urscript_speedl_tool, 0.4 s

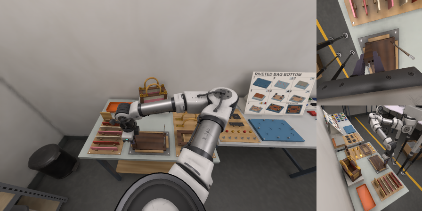R -140 561 305, 0 100 0, 3 0 100, 22. Base. Camera 664, 0 70 72, 100 0 0

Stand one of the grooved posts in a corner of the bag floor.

speedl(in_tool([0.000, 0.000, 0.001, 0.00, 0.00, 0.00]), a=5)
rq_move(177)
set_base([0.000, 0.000, 0.000])
